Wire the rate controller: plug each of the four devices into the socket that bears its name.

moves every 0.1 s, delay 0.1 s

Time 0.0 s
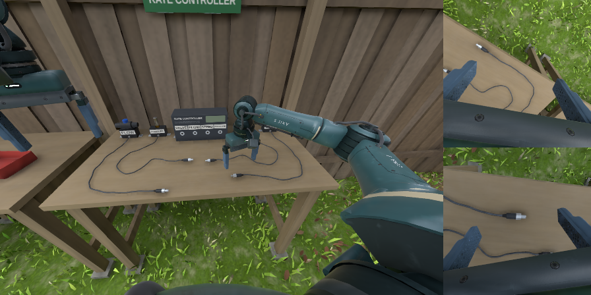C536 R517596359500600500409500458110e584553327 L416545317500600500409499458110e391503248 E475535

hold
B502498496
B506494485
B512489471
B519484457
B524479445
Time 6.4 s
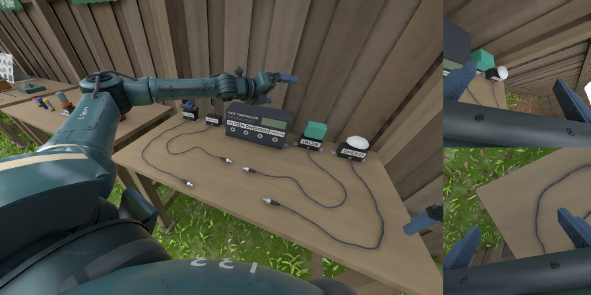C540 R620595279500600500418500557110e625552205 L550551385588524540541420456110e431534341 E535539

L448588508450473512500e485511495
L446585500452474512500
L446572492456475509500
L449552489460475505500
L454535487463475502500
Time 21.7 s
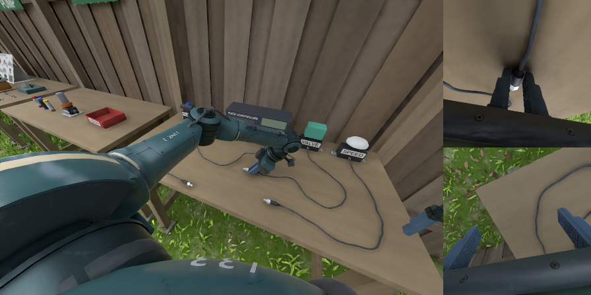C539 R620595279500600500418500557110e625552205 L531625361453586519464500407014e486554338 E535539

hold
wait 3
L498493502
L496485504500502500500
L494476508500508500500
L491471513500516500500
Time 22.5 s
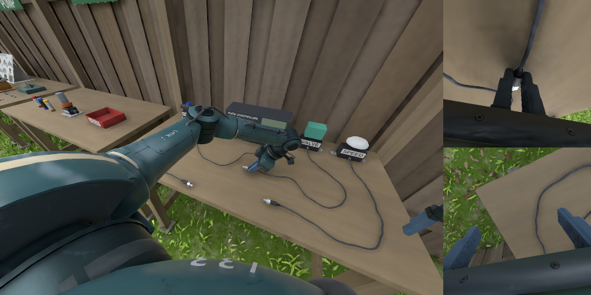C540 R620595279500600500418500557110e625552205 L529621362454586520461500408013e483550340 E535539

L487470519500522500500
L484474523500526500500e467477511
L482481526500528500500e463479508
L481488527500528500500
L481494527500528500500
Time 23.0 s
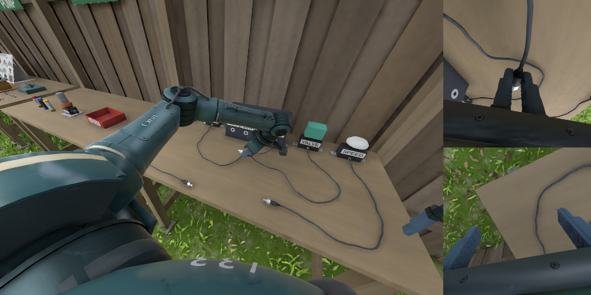C539 R620594279500600500418500557110e625552205 L521607374467587538425500434013e466539345 E535539

L482497527500528500500
L482499526500528500500
L482500526500528500500e460495498
L481500525500528500500
L482500526500528500500
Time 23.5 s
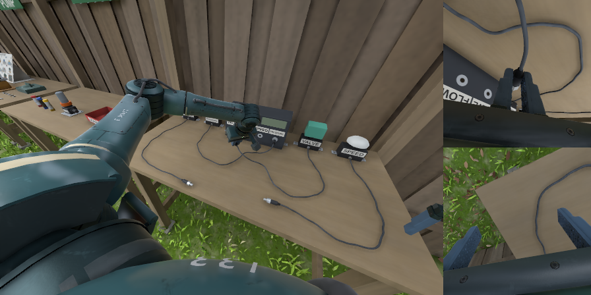C540 R620594279500600500418500557110e625552205 L513606386488587548403500475013e449538345 E535539

L483501528500528500500
L486503531500528500500
L493507536500527500500
L501511539501526500500
L508512534501518500500e515508504
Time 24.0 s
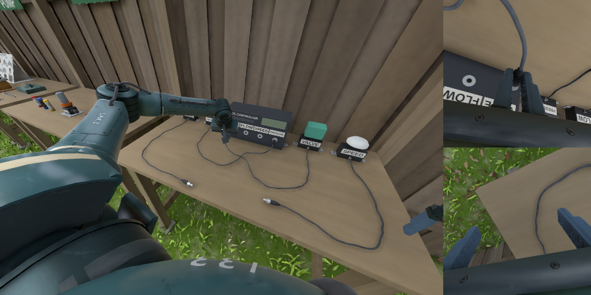C539 R620595279500600500418500557110e626552205 L505608403513588546404500527013e435540343 E535539

L509511525500509501500e521505505
L507506514500503501500
L504503506
hold
L501500500
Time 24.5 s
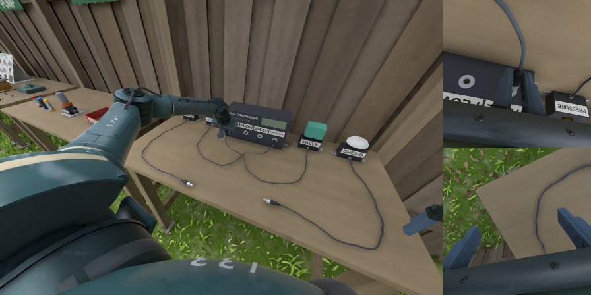C540 R620595279500600500418500557110e625552205 L508612414521588543410500543013e442543344 E535539

hold
hold
L501501502
L503502504500501500500
L504503505
L503502505
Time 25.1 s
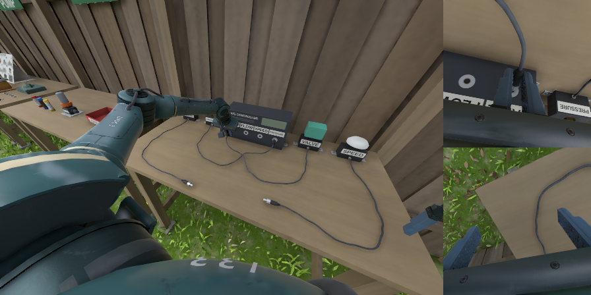C540 R620595279500600500418500557110e625552205 L509613416521588543410500544013e444544344 E535539

L503501505
L503500505
L503500505
L503499506501500499500
L504499508502500499500
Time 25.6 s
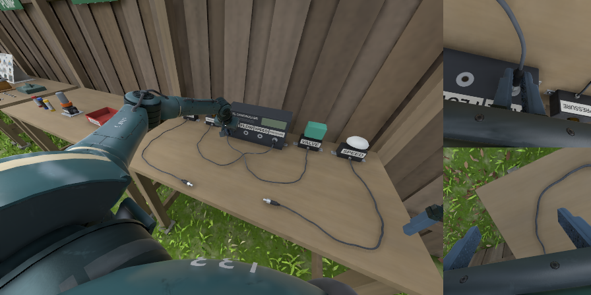C539 R620595279500600500418500557110e625552205 L511613418521588544410500543013e447545345 E535539

L505499511502500499500
L506499511503500499500
L506499512
L505499510
hold
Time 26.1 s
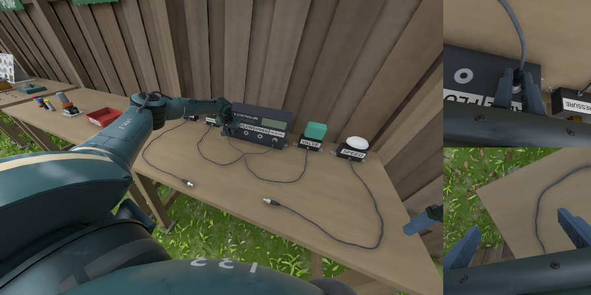C539 R620595279500600500418500557110e626552205 L512613421521587544410499544013e450546346 E535539

L502500504501500499500
L500500501500500499500
L500500498
L500500497499500500500
L500500497
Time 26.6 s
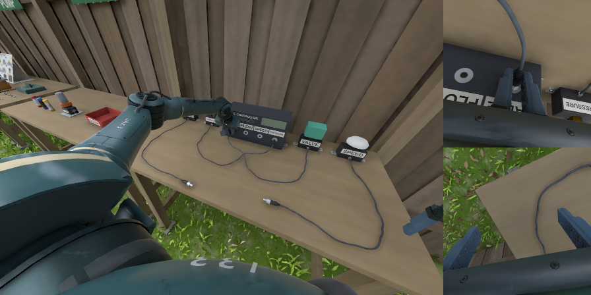C540 R620595279500600500418500557110e625552204 L512613420521587544410500543013e449546345 E535539

hold
hold
L500499500500500500500
hold
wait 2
L499499499500500500512
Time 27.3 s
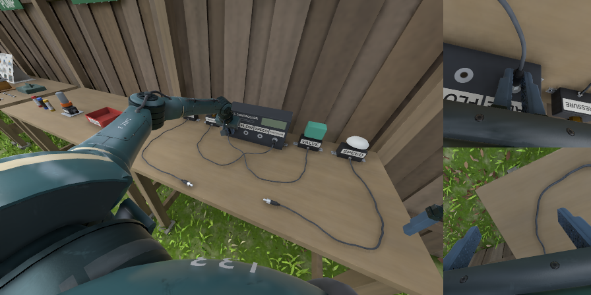C540 R620595279500600500418500557110e625552204 L512613420521587544410500543013e449546345 E535539

hold
hold
L500501500
L500499499
L498494494
L495486489500502500500
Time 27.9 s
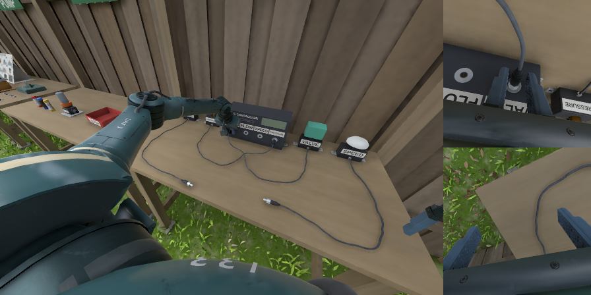C540 R620595279500600500418500557110e625552205 L511613420521587544410500543025e449546345 E535539

L490478482500506500500
L485474474500512500515
L478478466500519500500
L473486460500524500500
L472494460500526500500e450499478
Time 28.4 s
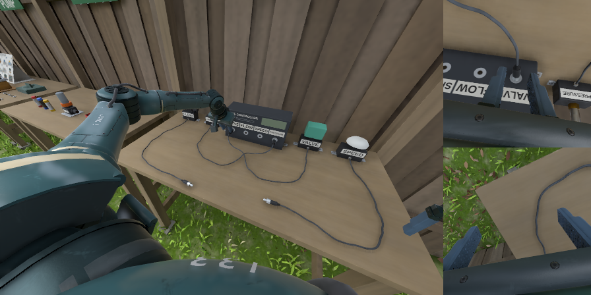C539 R620595279500600500418500557110e625552205 L503602406530587539421500562040e425541339 E535539

L472499461500527500500e458499478
L473501463500527500500
L474501464500527500500
L474502465500527500500
L474503465500527500500
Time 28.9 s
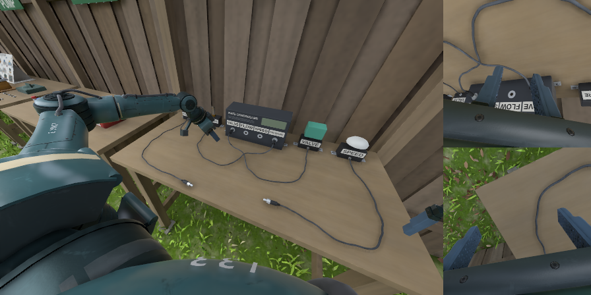C539 R620595279500600500418500557110e625552205 L490601388544587522455500589040e408541330 E535539

L474504465500527500500
L474506465500527500500
L473508464500527500500
L472511463500527501500
L471513462500527501500
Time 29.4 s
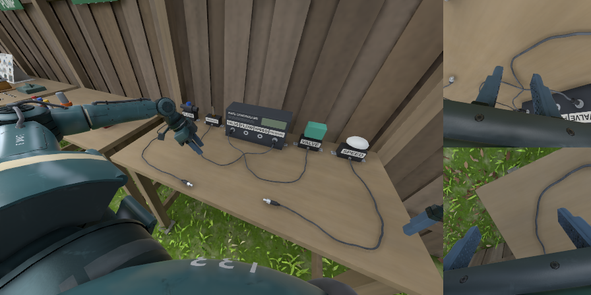C540 R620595279500600500418500557110e625552205 L475604367550587496509500600040e394543316 E535539

L471515462500526500500
L472516466500522500500
L477515471500517500500e491502484
L484512480500511500500e494502488
L490507488500506500500e497501493
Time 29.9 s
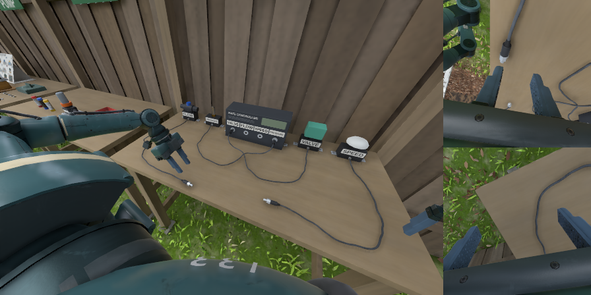C539 R620595279500600500418500557110e625552205 L461611350545587478545500589040e389543308 E535539

L495503495e499501496
hold
hold
hold
L502503499
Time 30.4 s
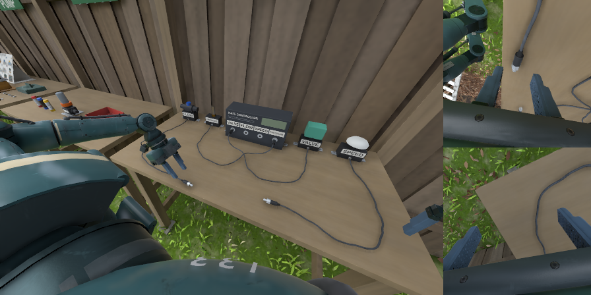C540 R620595279500600500418500557110e625552205 L459613346544587476550500587040e388544306 E535539

L505508497
L508517496500501500500
L509523495
L507522497
L504518498
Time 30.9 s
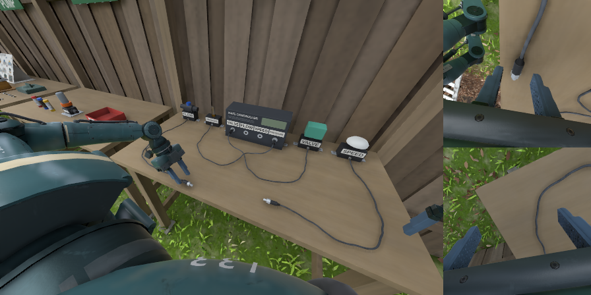C540 R620595279500600500418500557110e625552205 L462620344543587475550500586040e389544309 E535539

L501512499
L500506500
hold
hold
L500501500500500500460
hold
